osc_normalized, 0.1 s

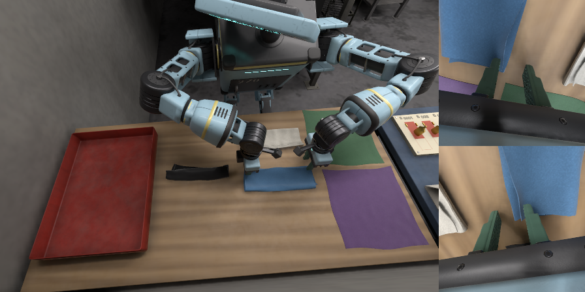R 502 -108 874, 0 0 -100, 100 -1 0, 34. L 503 122 874, 1 -1 -100, -100 0 -1, 34. Base. Camera 823 -213 1597, -51 1 -86, 8 100 -4

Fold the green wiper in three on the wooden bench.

[-0.019, 0.000, 0.038, 0.000, 0.000, 0.000, 0.39, -0.019, -0.001, 0.036, 0.000, 0.000, 0.000, 0.39, 0.000, 0.000, 0.000]
